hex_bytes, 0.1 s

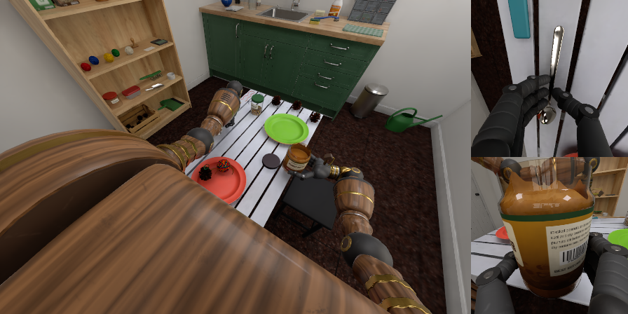R 259 585 396, -94 7 32, 32 0 95, 83, tips 0 -50 145, 23 52 147, 0 51 147, -23 51 147. L -61 627 702, -24 97 7, 79 24 -56, 3, tips 0 12 145, 23 -8 147, 0 -9 147, -23 -9 147. Camera 673, 0 80 59, 100 0 0

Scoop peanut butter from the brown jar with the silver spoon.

8008008008008008007538008008008008008008008008008008008007F47ED7D3800800800FFF800800800800800800800800800800800800
